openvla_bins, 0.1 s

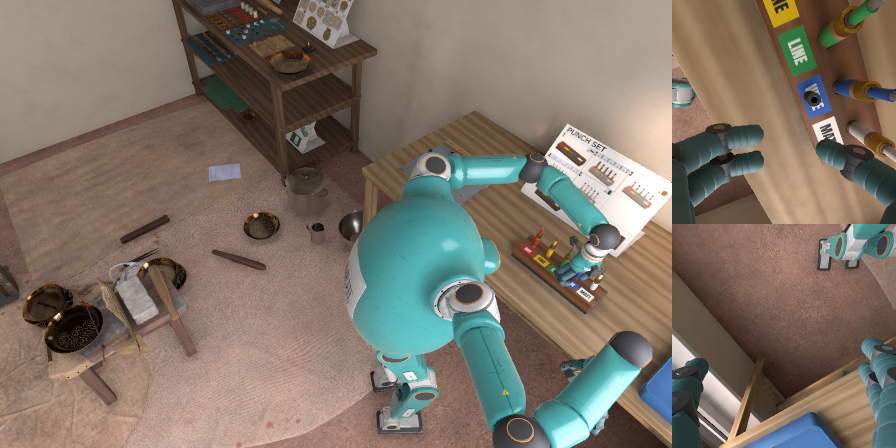R 571 399 1073, 0 66 75, -7 -75 66, 126, tips 0 -75 146, 12 74 147, -12 74 147. L 731 175 1431, 3 60 80, 98 -17 9, 40, tips 0 34 133, 12 -23 131, -12 -23 131. Base. Camera 1306, 0 -66 -75

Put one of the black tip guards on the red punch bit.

128 128 128 128 128 128 255 128 128 128 128 128 128 128 128 128 129 127 129 132 135 134 59 128 128 128 128 131 128 128 128 128 128 128 128
